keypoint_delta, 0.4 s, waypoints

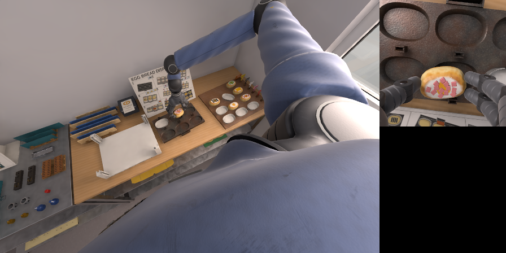R -81 774 564, 0 100 0, -84 0 -55, 71, tips 0 -47 176, 15 45 178, -15 48 178. Base. Head -31 60. Camera 846, 0 87 49, 100 0 0

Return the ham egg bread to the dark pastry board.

R578492544497501495503500502t500501500i500497500m500501500 B500500500
